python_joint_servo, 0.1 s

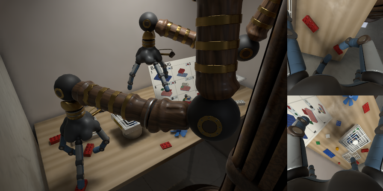R joints -4 13 -40 99 9 -109 -44, 499 83 1000, 0 0 -100, 0 100 0, 195, tips 0 -110 179, 146 0 157, 0 109 179, -146 0 157. L joints 1 -17 33 108 10 -95 34, 326 479 879, -2 -3 -100, -42 -91 3, 42, tips 0 31 163, 146 0 157, 0 -31 163, -146 0 157. Torso joints 638. Base. Camera -222 566 1432, 73 -45 -51, -54 -84 -2
right.servo_j([-0.071, 0.234, -0.697, 1.725, 0.157, -1.902, -0.765])
right.gripper.move(0.195)
right.move_thumb(0.000, -0.110, 0.179)
right.move_index(0.146, 0.000, 0.157)
right.move_middle(0.000, 0.109, 0.179)
right.move_ring(-0.146, 0.000, 0.157)
left.servo_j([0.014, -0.304, 0.570, 1.891, 0.176, -1.657, 0.587])
left.gripper.move(0.042)
left.move_thumb(0.000, 0.031, 0.163)
left.move_index(0.146, 0.000, 0.157)
left.move_middle(0.000, -0.031, 0.163)
left.move_ring(-0.146, 0.000, 0.157)
torso.move(0.638)
base.move(0.000, 0.000, 0.000)

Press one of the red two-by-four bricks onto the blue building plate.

right.move_index(0.145, 0.000, 0.157)
right.move_ring(-0.145, 0.000, 0.157)
left.servo_j([0.068, -0.291, 0.547, 1.894, 0.162, -1.659, 0.554])
left.move_index(0.145, 0.000, 0.158)
left.move_ring(-0.145, 0.000, 0.158)
